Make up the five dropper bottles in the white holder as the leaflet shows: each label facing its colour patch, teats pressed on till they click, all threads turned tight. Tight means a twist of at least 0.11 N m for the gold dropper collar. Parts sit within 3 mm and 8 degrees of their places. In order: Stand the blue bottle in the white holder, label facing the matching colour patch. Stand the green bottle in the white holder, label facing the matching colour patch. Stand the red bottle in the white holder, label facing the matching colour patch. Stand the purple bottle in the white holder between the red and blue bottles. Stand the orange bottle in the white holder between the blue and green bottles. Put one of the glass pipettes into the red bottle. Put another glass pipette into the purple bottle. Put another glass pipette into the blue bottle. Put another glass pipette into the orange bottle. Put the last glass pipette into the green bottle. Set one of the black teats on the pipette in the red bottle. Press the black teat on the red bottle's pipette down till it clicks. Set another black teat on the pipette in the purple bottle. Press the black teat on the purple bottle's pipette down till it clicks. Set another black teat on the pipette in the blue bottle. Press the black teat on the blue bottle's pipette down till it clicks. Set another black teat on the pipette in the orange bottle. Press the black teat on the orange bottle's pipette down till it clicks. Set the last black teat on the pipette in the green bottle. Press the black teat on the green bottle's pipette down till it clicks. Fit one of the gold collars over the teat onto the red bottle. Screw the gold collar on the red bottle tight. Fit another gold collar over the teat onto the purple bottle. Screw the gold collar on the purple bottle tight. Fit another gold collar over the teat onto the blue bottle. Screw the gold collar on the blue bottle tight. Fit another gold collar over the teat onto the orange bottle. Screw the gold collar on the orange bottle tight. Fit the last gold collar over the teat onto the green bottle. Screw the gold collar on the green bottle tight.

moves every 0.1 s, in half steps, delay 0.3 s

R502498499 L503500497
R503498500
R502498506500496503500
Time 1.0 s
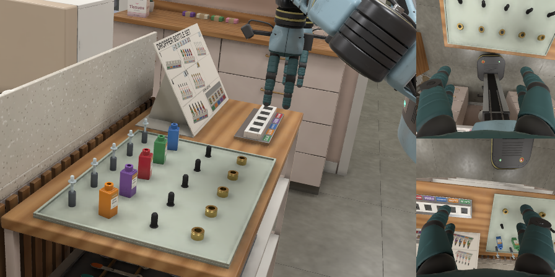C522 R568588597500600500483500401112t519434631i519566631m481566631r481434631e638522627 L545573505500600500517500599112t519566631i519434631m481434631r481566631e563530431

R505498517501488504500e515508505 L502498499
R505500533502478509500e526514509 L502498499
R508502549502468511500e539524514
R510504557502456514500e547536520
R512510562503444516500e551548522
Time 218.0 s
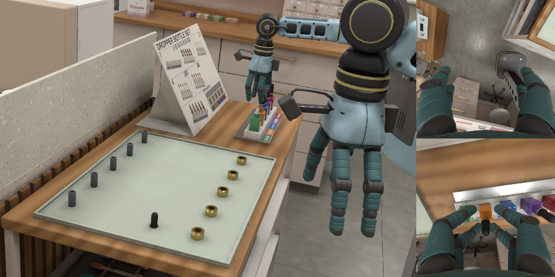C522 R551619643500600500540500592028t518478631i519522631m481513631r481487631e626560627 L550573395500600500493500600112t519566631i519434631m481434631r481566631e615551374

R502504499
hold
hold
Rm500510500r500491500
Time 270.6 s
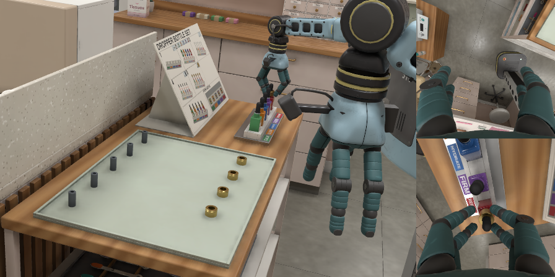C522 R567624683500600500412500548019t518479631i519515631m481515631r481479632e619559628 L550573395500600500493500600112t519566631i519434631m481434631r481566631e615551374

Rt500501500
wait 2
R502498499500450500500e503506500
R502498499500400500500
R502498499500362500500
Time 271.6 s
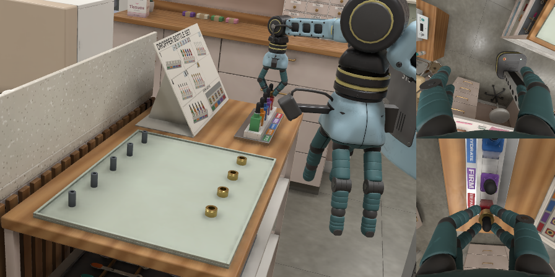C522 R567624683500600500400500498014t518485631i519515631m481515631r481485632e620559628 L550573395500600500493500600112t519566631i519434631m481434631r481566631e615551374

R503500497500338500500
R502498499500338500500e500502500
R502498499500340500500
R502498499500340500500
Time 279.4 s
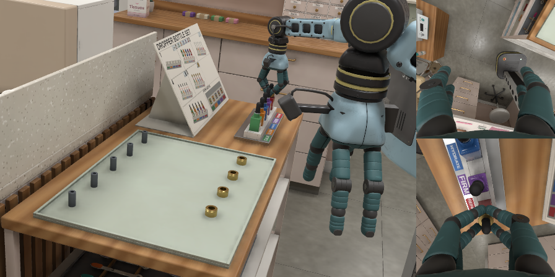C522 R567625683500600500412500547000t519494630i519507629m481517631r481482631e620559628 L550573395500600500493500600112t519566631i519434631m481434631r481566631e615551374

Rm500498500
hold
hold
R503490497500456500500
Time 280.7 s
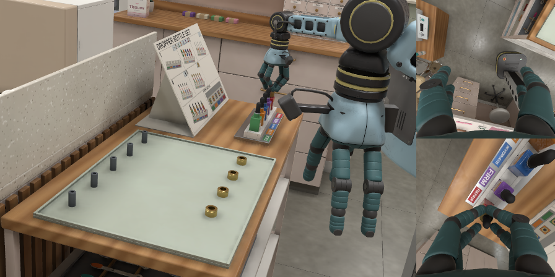C522 R568621681500600500411500455000t519494630i519507629m481516631r481484631e622559627 L550573395500600500493500600112t519566631i519434631m481434631r481566631e615551374

R507498517500358500500e489502502
R502500520500358500500e481502503
R497498521500358500500e476500503
R496498520502364499500e476502503
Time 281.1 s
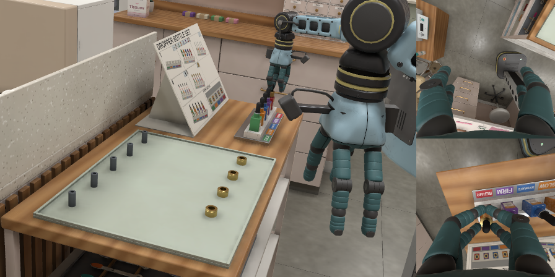C522 R572620682500600500479500402000t519494630i519507629m481516631r481485631e624559627 L550573395500600500493500600112t519566631i519434631m481434631r481566631e615551374

R495498512502400499500
hold
hold
hold
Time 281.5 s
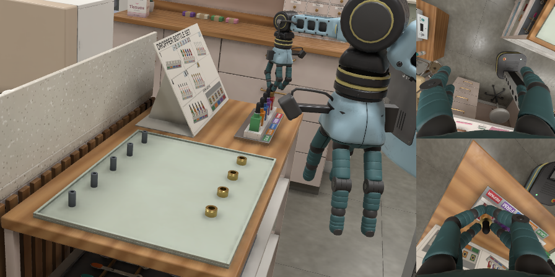C522 R571621685500600499553499415000t519494630i519507629m481516631r481485631e620560628 L550573395500600500493500600112t519566631i519434631m481434631r481566631e615551374

hold
hold
Rt500500501i500500501m500497500r500503500
hold
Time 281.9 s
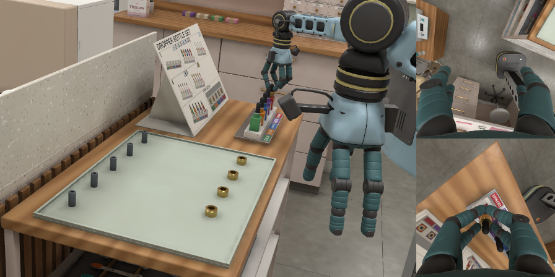C522 R571621686501600500566500425000t519494630i519507629m481516631r481485631e620560628 L550573395500600500493500600112t519566631i519434631m481434631r481566631e615551374

hold
Rm500497500r500503500
Rm500496499r500504500
Rm500494498r500505498
Rm500493497r500506498
Rm500492497r500507497
Rm500492497r500507497
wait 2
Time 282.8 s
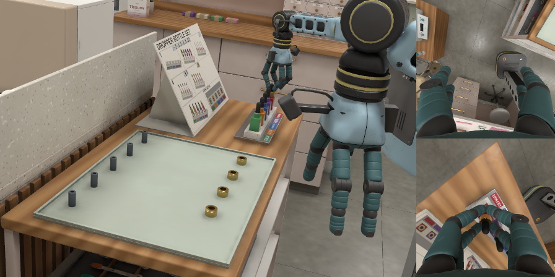C522 R571621686501600500566500425000t519493631i519508631m481513631r481487632e620560628 L550573395500600500493500600112t519566631i519434631m481434631r481566631e615551374

R502506499
R503514497500508503500
R506518492501548502500
R509522486501596502500
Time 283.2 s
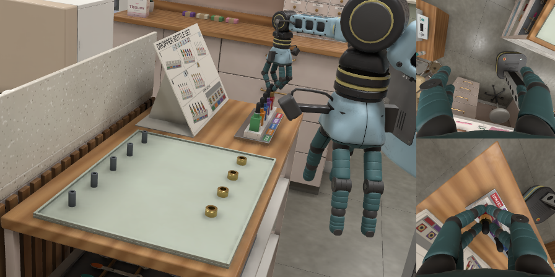C522 R571621686501600500566500425000t519493631i519508631m481513631r481487631e620560628 L550573395500600500493500600112t519566631i519434631m481434631r481566631e615551374

R510522481500634500500m500500501r500501500e523498496
R507522478499652498500r500502501e523500496
R501522477499660498500r500504501e517500498
R496522480497662497500m500502502r500506501e511500498
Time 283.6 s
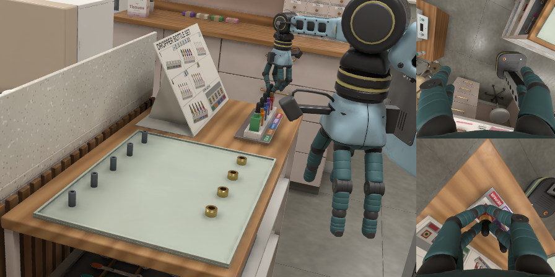C522 R572622684499600501540501409000t519493631i519508631m481512631r481486631e623559627 L550573395500600500493500600112t519566631i519434631m481434631r481566631e615551374

R491522481496662498500m500503502r500507501e503502500
R485522483496660498500m500503503r500508501e496502501
R481522487496660498500m500502502e489502502
R478522490494662500500m500500501r500506499e481502503
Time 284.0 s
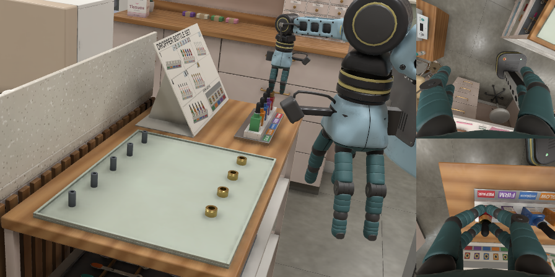C522 R571622680499600502456501410000t519493631i519508631m481512631r481487631e626559627 L550573394500600500493500600112t519566631i519434631m481434631r481566631e615551374

R476522494494662500500m500495500r500504499e476502505
R476520497494654500500m500491497r500500498e473502505
R480508499494612500500m500488495r500498498
R489498499494564500500r500496498
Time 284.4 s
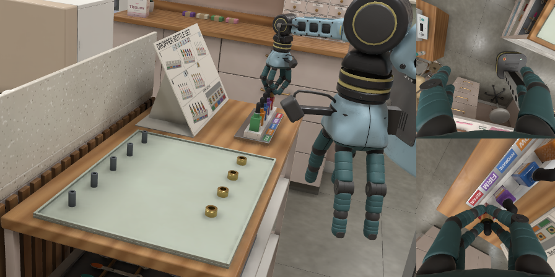C522 R569622679499600503402500478000t519493631i519508631m481517633r481491631e625559627 L550573395500600500493500600112t519566631i519434631m481434631r481566631e615551374

R496494501494528500500r500496499
Rr500498501
Rr500504502
Rr500508501
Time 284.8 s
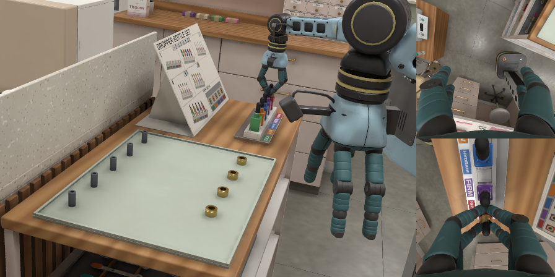C522 R566622678500600502406500533000t519493631i519508631m481513631r481487630e622559627 L550573395500600500493500600112t519566631i519434631m481434631r481566631e615551374

Rr500508501
Rr500510500
Rt500495500i500504500m500502500r500504500
Rt500483500i500510500m500509499r500492500
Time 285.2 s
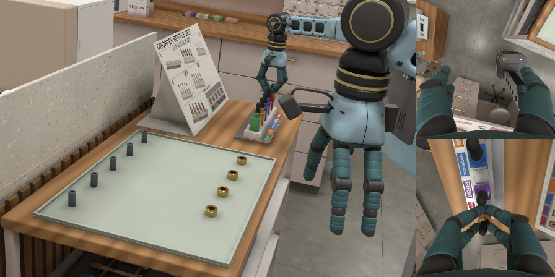C522 R566621678500600500407500538000t519493631i519508631m481510630r481484633e622559627 L550573395500600500493500600112t519566631i519434631m481434631r481566631e615551374

Ri500510500m500508498r500492498
Ri500511500m500508498
Ri500510501m500509500r500492499
Rm500505501r500496499
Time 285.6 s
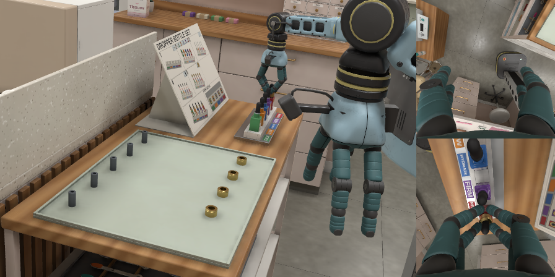C522 R566621678501600500407501538006t519488631i519511631m481514631r481486633e622559627 L550573395500600500493500600112t519566631i519434631m481434631r481566631e615551374

Ri500504500
hold
Rm500500501
hold
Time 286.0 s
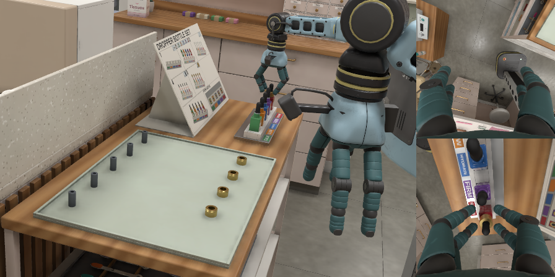C522 R566621678500600500407500538031t519476631i519523631m481524630r481476632e622559627 L550573395500600500493500600112t519566631i519434631m481434631r481566631e615551374

hold
R501460492
R497428479500494500500
R489428448500460500500
R480452416500422500500e536500492
R473476388500394500500
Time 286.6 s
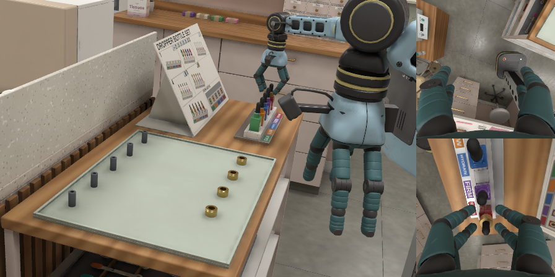C522 R565619678500600500407500538031t519476631i519524631m481524631r481476631e623558627 L550573395500600500493500600112t519566631i519434631m481434631r481566631e615551374

R469490370500380500500
R465496360499374498500
R464500356497372500500e513500497
R464500353497372500500e504504499
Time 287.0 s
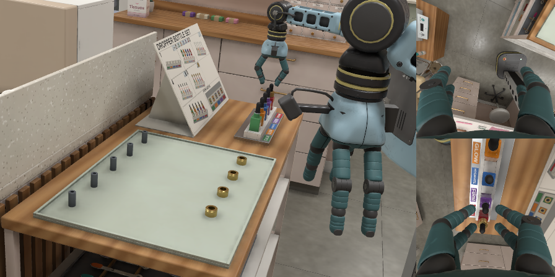C522 R562611665500600501400500498031t519476631i519524631m481524631r481476631e629558626 L550573395500600500493500600112t519566631i519434631m481434631r481566631e615551374

R464500353497372500500e494508502
R464500353497372500500
R464500356497372500500
R464502356497370500500
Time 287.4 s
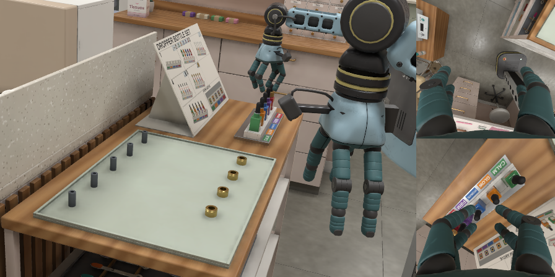C522 R556611645500600501420501441031t519476631i519524631m481524631r481476631e630558625 L550573395500600500493500600112t519566631i519434631m481434631r481566631e615551374

R464502356497370500500
R464502353499372498500
R464504353499372498500
R466510355497372500500
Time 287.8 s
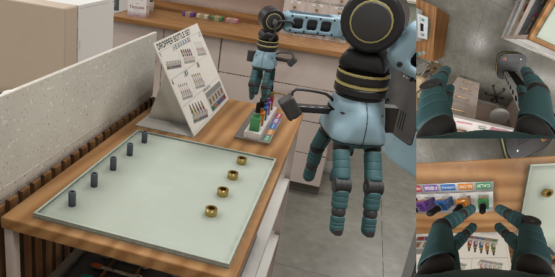C522 R549611619500600501486501401031t519476631i519524631m481524631r481476631e624558627 L550573395500600500493500600112t519566631i519434631m481434631r481566631e615551374

R465514357497372500500
R465518357497372500500
R465522357497372500500
R465524357497374500500
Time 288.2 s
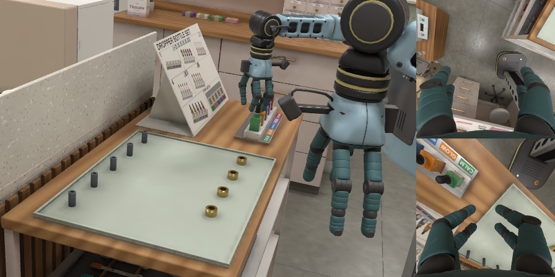C522 R543612596500600501554501416031t519476631i519524631m481524631r481476631e610558628 L550573395500600500493500600112t519566631i519434631m481434631r481566631e615551374

R467526356497374500500e366514463
R464526356498374501500e366512450
R465526357498374501500e368508437
R465528357498374501500
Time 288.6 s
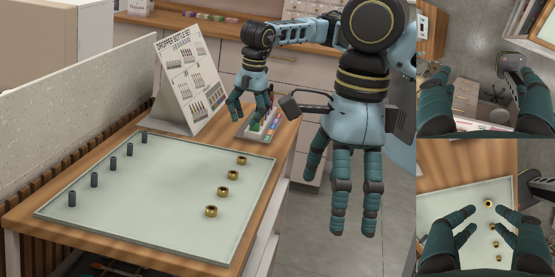C522 R537616574500600501596500471031t519476631i519524631m481524631r481476631e590561625 L550573395500600500493500600112t519566631i519434631m481434631r481566631e615551374

R465528357498374501500
R465528357497374500500
R465526357497374500500
R465526357496374501500
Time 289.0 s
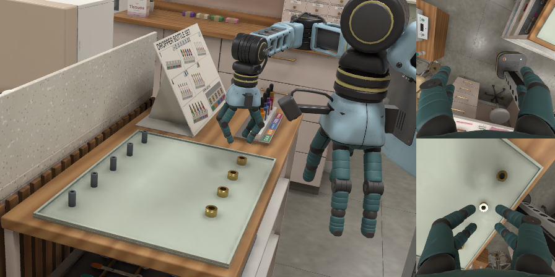C522 R531620551501600501592499539031t519476631i519524631m481524631r481476631e569562614 L550573395500600500493500600112t519566631i519434631m481434631r481566631e615551374

R465526357497374503500
R465528360497374503500
R469530368497378503500
R475542389497400503500
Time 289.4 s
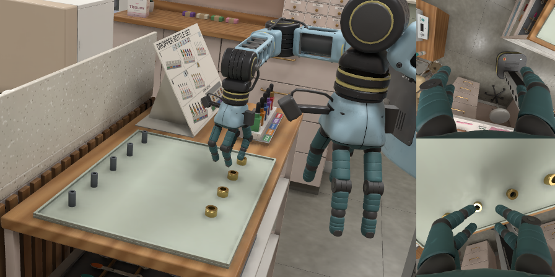C522 R525625528501600501545499589032t519476631i519524631m481524631r481476631e553565596 L550573395500600500493500600112t519566631i519434631m481434631r481566631e615551374

R481552418497428503500
R490546453497458503500
hold
hold
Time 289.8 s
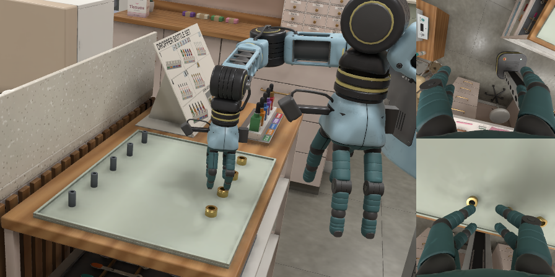C522 R519630508501600501484499599032t519476631i519524631m481524631r481476631e545568578 L550573395500600500493500600112t519566631i519434631m481434631r481566631e615551374

hold
hold
hold
hold
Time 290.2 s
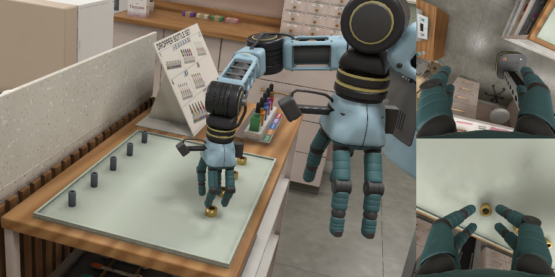C522 R518635504500600500471500596032t519476631i519524631m481524631r481476631e545570575 L550573395500600500493500600112t519566631i519434631m481434631r481566631e615551374

hold
R501500504
hold
R501500504
hold
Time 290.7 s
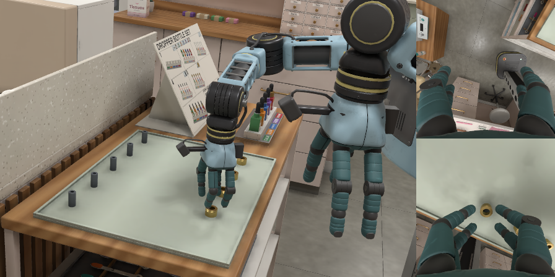C522 R518635504500600500471500596032t519476631i519524631m481524631r481476631e545570575 L550573395500600500493500600112t519566631i519434631m481434631r481566631e615551374

hold
R503528503
R503554503
R504552502e499516487
R501532502
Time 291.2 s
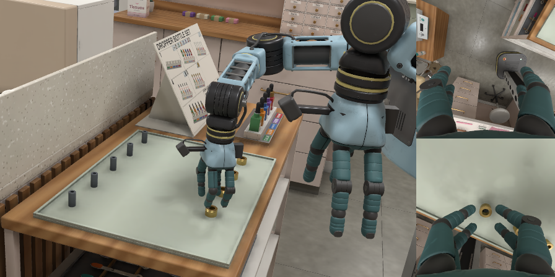C522 R518635504500600500471500596032t519476631i519524631m481524631r481476631e545571576 L550573395500600500493500600112t519566631i519434631m481434631r481566631e615551374

hold
hold
hold
hold
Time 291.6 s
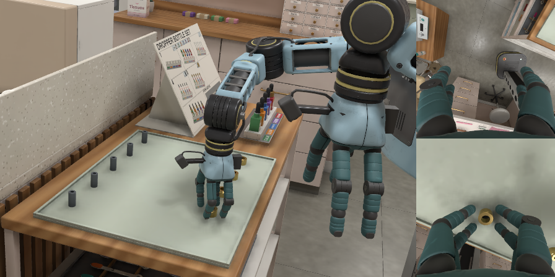C522 R518643504500600500471500596032t519476631i519524631m481524631r481476631e545572575 L550573395500600500493500600112t519566631i519434631m481434631r481566631e615551374

Rt500517499i500490501m500491501r500510501
Rt500520498i500488499m500487499r500513499
Ri500487498m500487498r500514498
Ri500486497m500485497r500515496
Ri500489497m500489497
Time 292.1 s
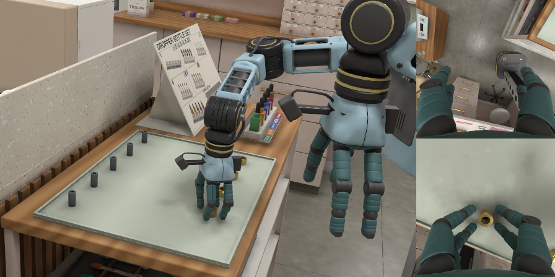C522 R518643504500600500471500596021t519484631i519520631m481521632r481479632e545572575 L550573395500600500493500600112t519566631i519434631m481434631r481566631e615551374

Rm500487496
Rm500486494r500508497
Rm500485494r500511496
Rt499502499m500485493r500508497
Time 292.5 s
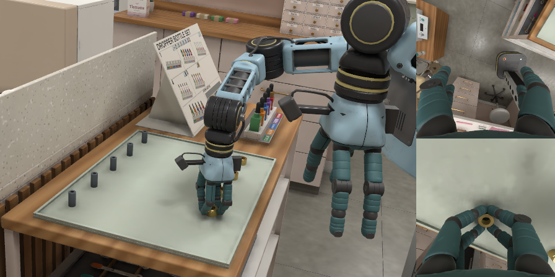C522 R518643504500600500471500596000t519495630i519509630m481508630r481492629e545572575 L550573395500600500493500600112t519566631i519434631m481434631r481566631e615551374

Rt499504499m500492497r500506498
Rt498505498m500497498r500505498
Rt498507497m500498498
Rt498507497m500497497
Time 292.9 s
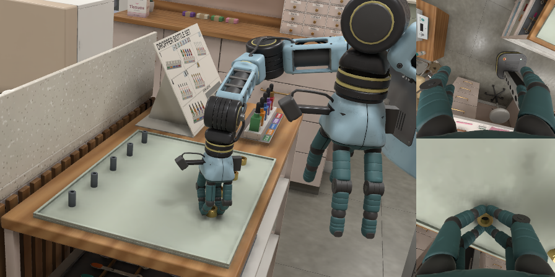C522 R518643504500600500471500596000t519494630i519508629m481504629r481492630e545572575 L550573395500600500493500600112t519566631i519434631m481434631r481566631e615551374

Rt499508496m500494495
R503484503m500491494
R501456502t500507496m500488493
R501444502t501506497m500486492
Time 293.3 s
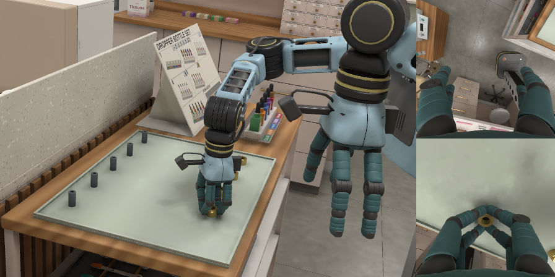C522 R518643504500600500471500596000t518496629i519509630m481506629r481493630e545572575 L550573395500600500493500600112t519566631i519434631m481434631r481566631e615551374

R501456502t501505497m500485493
hold
Rt499499500i500494498m500500501
Rr500507497
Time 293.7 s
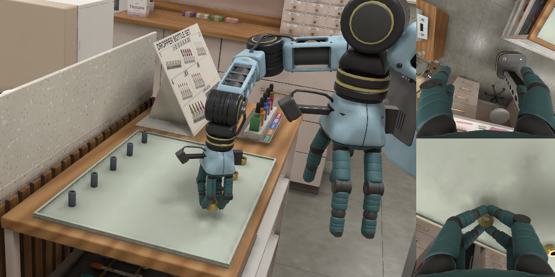C522 R518637504500600500471500596000t519497629i519509630m481503627r481492630e545570576 L550573395500600500493500600112t519566631i519434631m481434631r481566631e615551374

Rm500502501
hold
R505496514t499503500
R514486546500498500500t499504499m500498500
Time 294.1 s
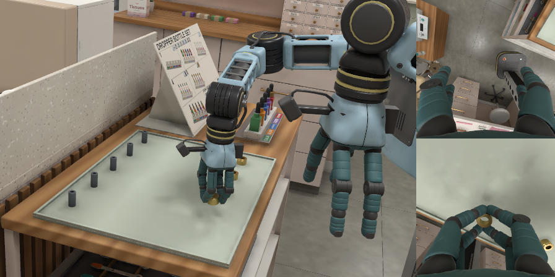C522 R518635504500600500471500596000t519495629i519508630m481503628r481491631e545569576 L550573395500600500493500600112t519566631i519434631m481434631r481566631e615551374

R523476581t499506499m500497499
R531468611500496500500t499506498m500496499
R537464630t499507498m500495499
R539462639502496499500t499506497m500494498
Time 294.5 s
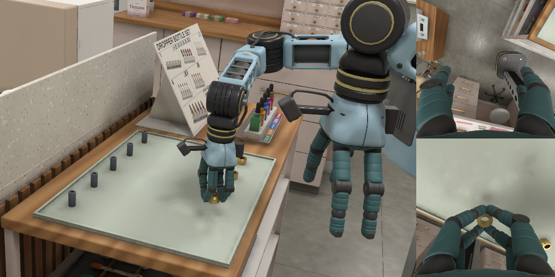C522 R519634508500600500471500596000t519495630i519508630m481504628r481492630e546568581 L550573395500600500493500600112t519566631i519434631m481434631r481566631e615551374

R540460640
R542458642502496499500
R542460642
R542460642502496499500
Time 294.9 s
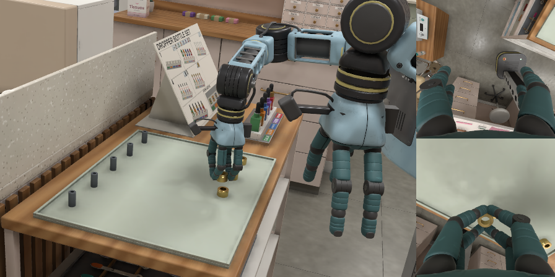C522 R524629525499600499469501595000t519497630i519509630m481504629r481491630e553566596 L550573395500600500493500600112t519566631i519434631m481434631r481566631e615551374

R542460642
R542460642502496496500
R540460643503496497500
R542460642
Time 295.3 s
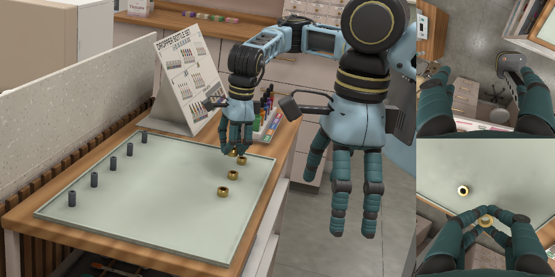C522 R530623547499600499468500595000t519497630i519509630m481504629r481491630e569562614 L550573395500600500493500600112t519566631i519434631m481434631r481566631e615551374

R542460642502496499500
R542460642502496499500
R540464643502496499500
R542470644502496499500e610502507
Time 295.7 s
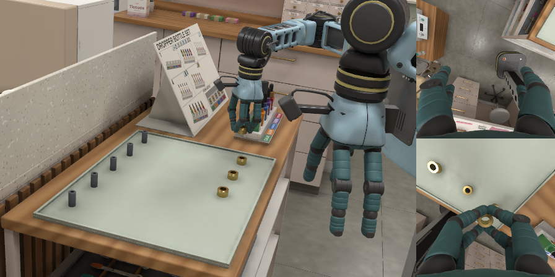C522 R537616573499600499466500594000t519497630i519509630m481504629r481491630e595560627 L550573395500600500493500600112t519566631i519434631m481434631r481566631e615551374

R542478644502496499500e599504501
R543486646502496499500e590506493
R543490646502496499500e579506487
R544494647502496499500e567504489
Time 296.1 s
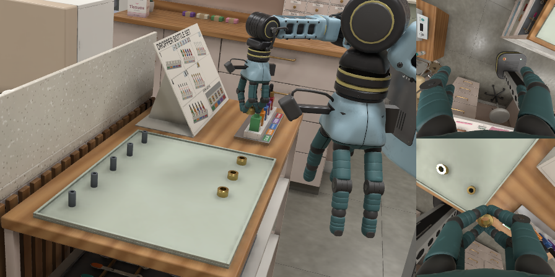C522 R543610595499600499463500593000t519497630i519509630m481504629r481491630e615559628 L550573395500600500493500600112t519566631i519434631m481434631r481566631e615551374

R543496646502496499500e553504488
R541498647502496499500e540500491
R541498647e530500492
R544498647503496500500e517500495
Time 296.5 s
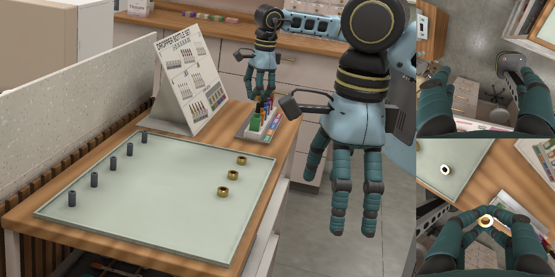C522 R549608619500600499461501592000t519497630i519509630m481504629r481491630e626560627 L550573395500600500493500600112t519566631i519434631m481434631r481566631e615551374

R544498647503496500500e509500498
R544498647503496500500e496500501
R543504640503496500500
R537520624
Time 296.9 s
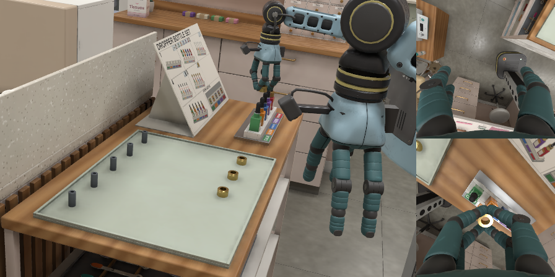C522 R555608639500600499460501591000t519497630i519509630m481504629r481491630e630560626 L550573395500600500493500600112t519566631i519434631m481434631r481566631e615551374

R529530597
R520526559
R512514529
R506504510
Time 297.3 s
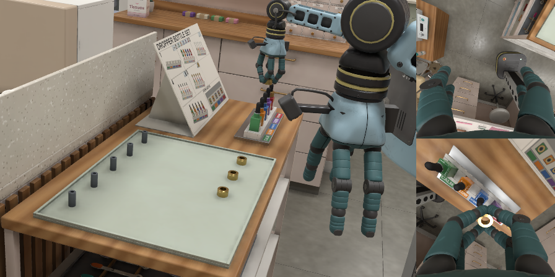C522 R562610663500600498458501591000t519497630i519509630m481503629r481491630e627560626 L550573395500600500493500600112t519566631i519434631m481434631r481566631e615551374

hold
hold
hold
hold
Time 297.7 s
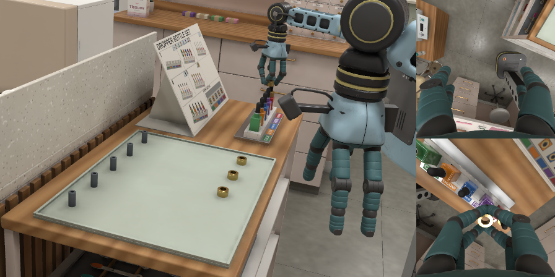C522 R563612669500600499457501591000t519497630i519509630m481503629r481491630e627560626 L550573395500600500493500600112t519566631i519434631m481434631r481566631e615551374

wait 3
R502512496500486500500
R502524496500472500500
R503538497500460500500
R502544499500452500500
R502548499500450500500e497508500
